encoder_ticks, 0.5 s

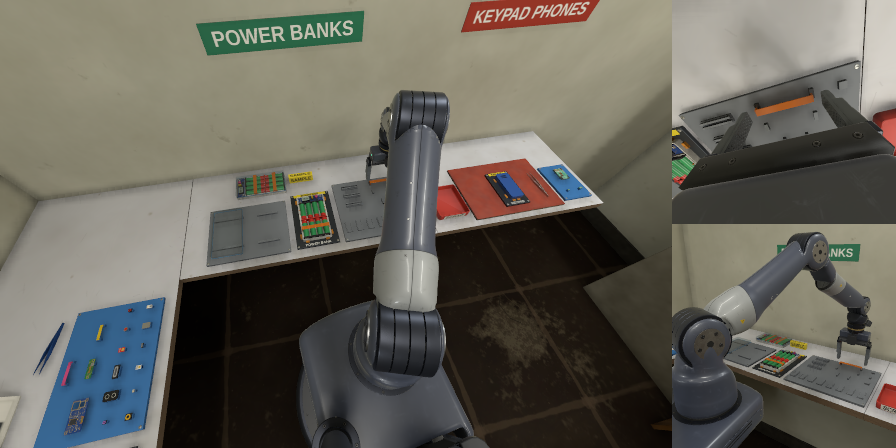R joints 24 66 53 0 62 -18, 609 -244 830, -1 0 -100, -11 -99 0, 102. Torso joints 512. Base. Camera 9 131 1525, 53 -17 -83, -31 -95 0
2321,2801,2645,2050,2749,1847,102,512,0,0,2048

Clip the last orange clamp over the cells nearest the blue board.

2320,2799,2652,2050,2744,1849,102,512,0,0,2048
